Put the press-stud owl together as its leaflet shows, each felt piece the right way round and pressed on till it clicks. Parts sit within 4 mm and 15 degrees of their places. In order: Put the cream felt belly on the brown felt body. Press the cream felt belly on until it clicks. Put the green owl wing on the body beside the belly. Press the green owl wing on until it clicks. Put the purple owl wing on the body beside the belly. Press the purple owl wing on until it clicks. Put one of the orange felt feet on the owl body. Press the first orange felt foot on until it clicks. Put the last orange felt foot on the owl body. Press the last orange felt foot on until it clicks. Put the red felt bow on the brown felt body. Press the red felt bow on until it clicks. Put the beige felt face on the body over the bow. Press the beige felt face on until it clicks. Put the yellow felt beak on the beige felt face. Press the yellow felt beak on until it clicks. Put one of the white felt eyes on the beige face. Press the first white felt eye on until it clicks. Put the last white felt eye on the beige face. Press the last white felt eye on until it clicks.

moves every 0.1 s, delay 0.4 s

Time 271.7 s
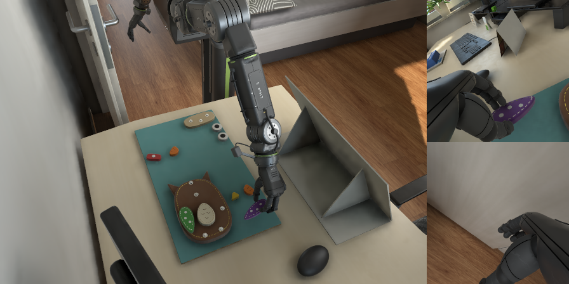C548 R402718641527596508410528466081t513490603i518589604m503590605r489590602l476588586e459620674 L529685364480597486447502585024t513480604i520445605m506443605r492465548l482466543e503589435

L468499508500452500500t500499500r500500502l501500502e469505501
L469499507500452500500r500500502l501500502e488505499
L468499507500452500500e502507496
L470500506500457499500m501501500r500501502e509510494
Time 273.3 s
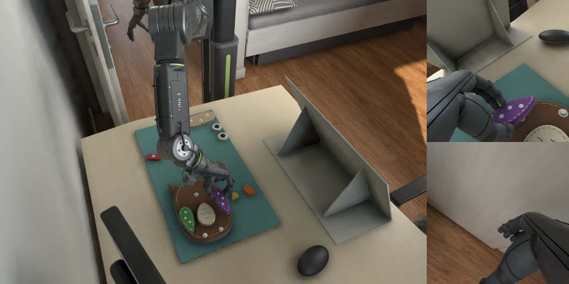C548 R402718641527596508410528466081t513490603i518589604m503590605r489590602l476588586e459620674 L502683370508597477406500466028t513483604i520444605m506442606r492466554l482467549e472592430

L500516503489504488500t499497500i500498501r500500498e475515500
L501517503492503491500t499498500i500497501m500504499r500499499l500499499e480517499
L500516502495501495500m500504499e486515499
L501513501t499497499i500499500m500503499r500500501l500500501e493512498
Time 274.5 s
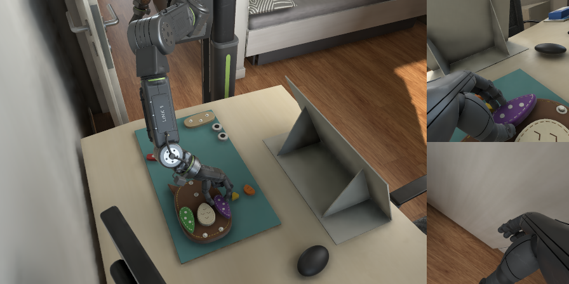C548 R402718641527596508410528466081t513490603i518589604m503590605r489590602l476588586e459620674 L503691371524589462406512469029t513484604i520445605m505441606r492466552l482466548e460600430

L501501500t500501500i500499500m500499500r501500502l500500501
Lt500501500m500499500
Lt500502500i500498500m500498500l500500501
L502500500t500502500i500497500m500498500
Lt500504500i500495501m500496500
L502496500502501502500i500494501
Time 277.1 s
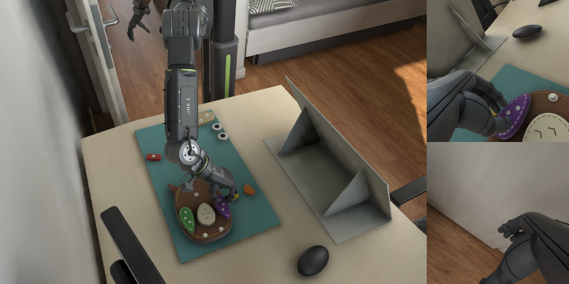C548 R402718641527596508410528466081t513490603i518589604m503590605r489590602l476588586e459620674 L504687368501600490400501495012t513473605i520448605m505448605r492466555l482467550e480595429

L500513500t500494498i499503499m500502499r500500499l501500499
Lt501489496i499506498m500505498r500500498l501500498
L501513500t501489496
Lr500500498l500500498
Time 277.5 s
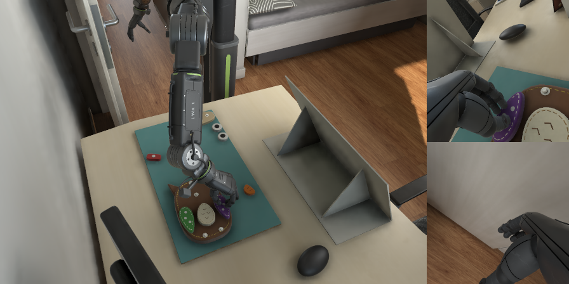C548 R402718641527596508410528466081t513490603i518589604m503590605r489590602l476588586e459620674 L505689366500600499400500508008t513471604i520450605m505450605r492466555l482467550e483598428

Lr500500498l500500498
Lt499509503i501496502m500496502r500500499l501500500
Lr500500502l500500501
Li501495502r500501502
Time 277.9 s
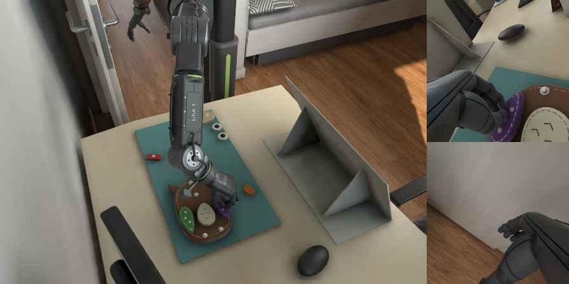C548 R402718642527596508410528466081t513490603i518589604m503590605r489590602l476588586e459620674 L505690366501600499400501510000t513463601i519453604m505454603r492466554l482467548e483599427

Lt499507502i501495502m500496502r500500502l500500501
L500503497500500500500t499507502i501495502r500500502l500500501
Lt499508503m500496502l500500501
Lt499509503i501495502m500496502l500500501
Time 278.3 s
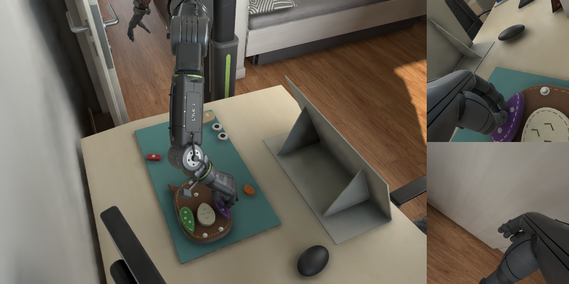C548 R402718642527596508410528466081t513490603i518589604m503590605r489590602l476588586e459620674 L505690366501600499400501510000t513465602i519453604m505453604r492466553l482467548e483599427

Lt500508503i501495502m500496502
Lt501509503
L501501500t502513502i501492502m500493502
L501493500t502520501i501486501m500487501l500501501
L502486502501498500500t502527499i501479499m500480499
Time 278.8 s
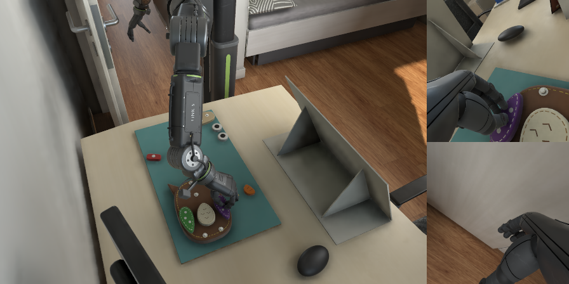C548 R402718642527596508410528466081t513490603i518589604m503590605r489590602l476588586e459620674 L505690366501600498401501510004t511467604i520451605m505451605r492466555l482467549e483599427

L508484508501493500500t501525497i499481498m500480498
L514486514500487500500t500513499
L519491519500482500500t499503500i499495500m500494500
L521496520500480500500t499497500m500499500
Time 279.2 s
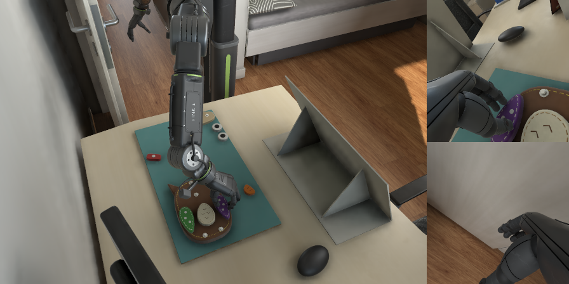C548 R402718641527596508410528466081t513490603i518589604m503590605r489590602l476588586e459620674 L505689366501600499400501510028t513482606i521441607m505441607r492466556l482467550e483598428

L522499520501479500500t499497500i500501500
L522501521501479501500m500501500
L522503521501479501500
L522505521501480500500
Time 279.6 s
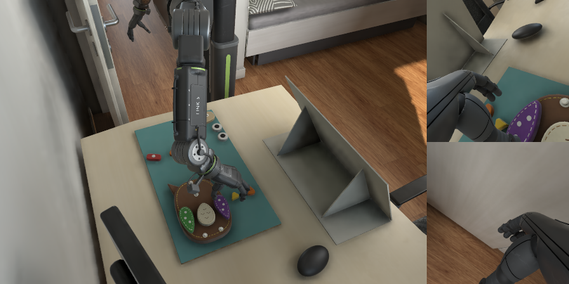C548 R402718641527596508410528466081t513490603i518589604m503590605r489590602l476588586e459620674 L510685370501600499400501496060t513498604i520425605m505425605r492466556l482468550e484595429

L522507522501480500500e508505499
L522508521500482500500e506504499
L520510519500485500500
L516509515500489500500
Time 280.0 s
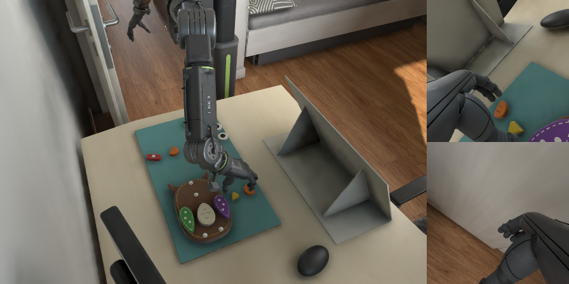C548 R402718641527596508410528466081t513490603i518589604m503590605r489590602l476588586e459620674 L516685376500600500404500473057t512496604i520426605m505426605r492466556l482468550e488594429

L510507510
hold
hold
hold
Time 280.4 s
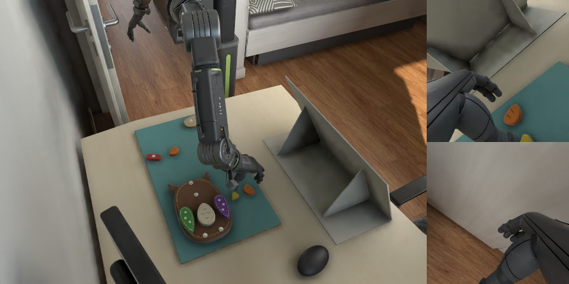C548 R402718641527596508410528466081t513490603i518589604m503590605r489590602l476588586e459620674 L523688382500600500410500456057t512496604i520426605m505426605r492466556l482468550e490596429

hold
L500510501500497500500t500495500i500504500m500504500
L500520501500495500500t500490500i500510500m500510500
L500525501500494500500t500488500i500512500m500512500
L501524500t500488500i500512500m500512500
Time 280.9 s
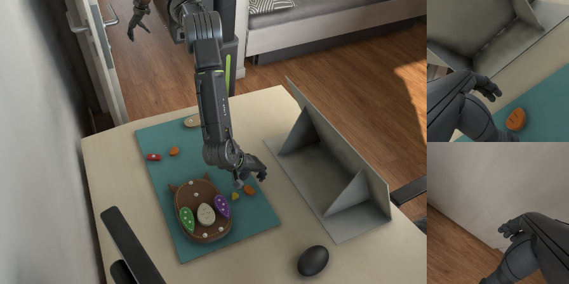C548 R402718641527596508410528466081t513490603i518589604m503590605r489590602l476588586e459620674 L525689384500600500412500452057t512496604i520426605m505426605r492466556l482468550e491596429

L501517500500497500500t500490500i500510500m500511500
L500511501t500492500i500505500m500505500
L500506501t500497500i500504500m500504500
Lt500499499i500502499m500501499
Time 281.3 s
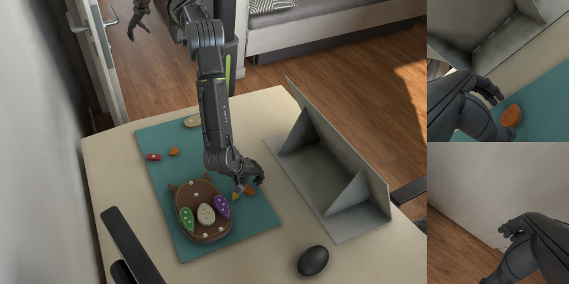C548 R402718641527596508410528466081t513490603i518589604m503590605r489590602l476588586e459620674 L525695384500600500415500448037t512486604i520437605m505436605r492466556l482468550e492601428

Lt501494498i499505499m500503499r500500498l501499498
Lt501488497i499506498m500505498
Lt501488497r500500497
Lt501488497i499507498l500500498
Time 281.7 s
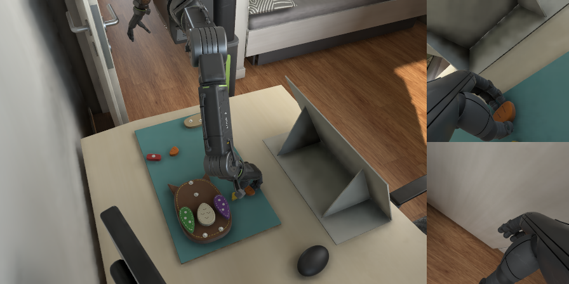C548 R402718641527596508410528466081t513490603i518589604m503590605r489590602l476588586e459620674 L525699384500600501416500446024t512480605i520443606m505443605r492466556l482468550e494605427

Lm500505499r500500498
Lr500500498l500500498
L500498500r500500498l500500498
L500488500
L499476499500502500500t501489498i500506499r500500498l500499498
L495467493500512500500
L491464487500524500500
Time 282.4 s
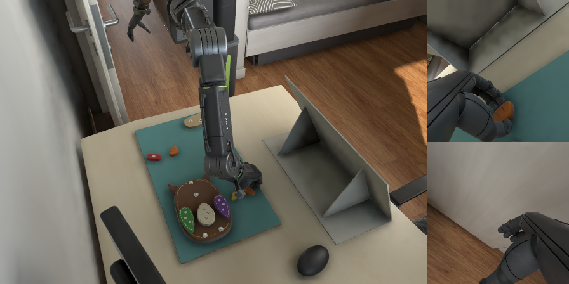C548 R402718641527596508410528466081t513490603i518589604m503590605r489590602l476588586e459620674 L525699384500600500416500446020t513478604i519445605m505446605r492466552l482467547e494605427

L487468481500534500500t501488497i499508498m500506498r500499498l500499498e483468509
L485474477500541499500
L483481475500544499500t501490498i499506499m500505499
L482486474500546500500t501492498i499505499m499504499r499499499
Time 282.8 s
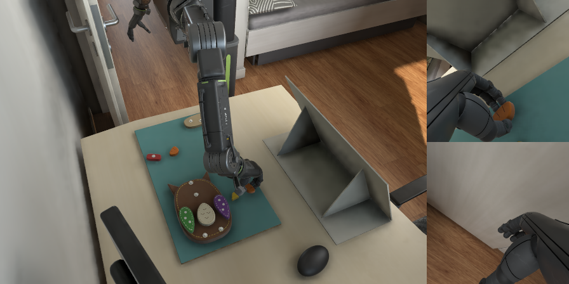C548 R402718641527596508410528466081t513490603i518589604m503590605r489590602l476588586e459620674 L525694384500600500414500449019t513477604i520445605m505446605r492467549l482466544e493601428

L482490474500547500500t501493499m499503499
L482493474500547500500t501495499i499503499m500502499r500499500l500500501
L482495474499547500500t500497499i500503499r500499501e499490505
L482496473499547501500i500502500m500501500r500500502l501501502e503494504
